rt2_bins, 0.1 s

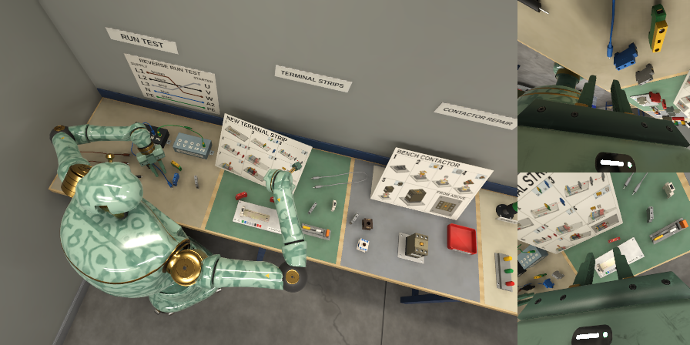R 489 -293 314, 36 13 -93, 3 -99 -13, 34. L 291 211 116, -22 -50 -84, 87 -48 6, 28. Base. Camera 44 -457 1415, 36 21 -91, 58 -82 4

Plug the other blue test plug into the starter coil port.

0 128 128 128 128 128 128 176 127 125 121 125 133 133 190 128 128 128
